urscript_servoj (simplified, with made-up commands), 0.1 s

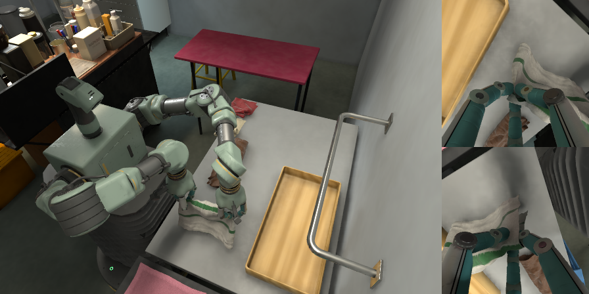R joints 131 16 -111 116 -81 82 118, 372 -29 939, 2 -1 -100, -57 82 -2, 5, tips 0 -18 144, 3 -2 147, -10 1 146. L joints 115 6 -106 72 -95 102 -85, 538 -12 938, 2 -1 -100, -43 -90 0, 4, tips 0 8 146, 8 -6 147, -11 -7 146. Torso joints 208. Base. Camera 735 -446 1769, -31 61 -73, 91 41 -4
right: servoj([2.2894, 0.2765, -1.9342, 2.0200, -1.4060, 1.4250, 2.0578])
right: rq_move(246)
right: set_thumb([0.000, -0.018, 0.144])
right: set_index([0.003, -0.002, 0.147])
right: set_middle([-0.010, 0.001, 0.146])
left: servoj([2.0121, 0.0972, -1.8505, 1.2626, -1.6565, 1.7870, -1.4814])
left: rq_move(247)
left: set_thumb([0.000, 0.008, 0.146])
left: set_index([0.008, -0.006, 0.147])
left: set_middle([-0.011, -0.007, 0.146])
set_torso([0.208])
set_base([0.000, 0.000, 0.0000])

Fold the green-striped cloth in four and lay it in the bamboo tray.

right: servoj([2.3149, 0.2986, -1.9435, 2.0067, -1.4342, 1.4527, 1.8711])
right: rq_move(244)
right: set_thumb([0.000, -0.013, 0.142])
right: set_index([-0.014, -0.008, 0.136])
right: set_middle([0.004, -0.002, 0.138])
left: servoj([2.0340, 0.1374, -1.8488, 1.2972, -1.6792, 1.7710, -1.3356])
left: rq_move(255)
left: set_thumb([0.000, -0.001, 0.141])
left: set_index([-0.007, 0.004, 0.138])
left: set_middle([0.001, 0.000, 0.139])
set_base([0.000, 0.000, 0.0002])
